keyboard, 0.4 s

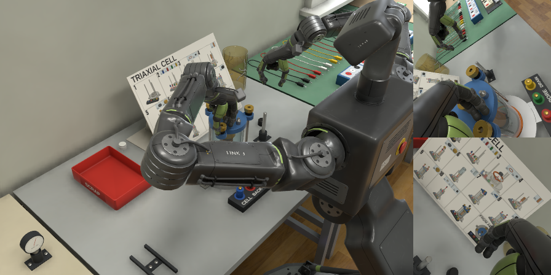R 225 764 1280, 1 100 -1, -91 2 41, 38, tips 15 20 125, 23 73 125, 6 74 125, -10 40 66, -22 39 60. L 52 738 994, -2 100 -4, -54 -5 -84, 38, tips 15 -20 124, 24 -73 125, 6 -74 126, -9 -40 66, -21 -39 59. Base. Camera 965, 0 62 79, 100 -1 0

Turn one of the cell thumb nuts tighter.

R> a36 r14 s30 k1 q18 L> a1 r2 w2 k1 l1
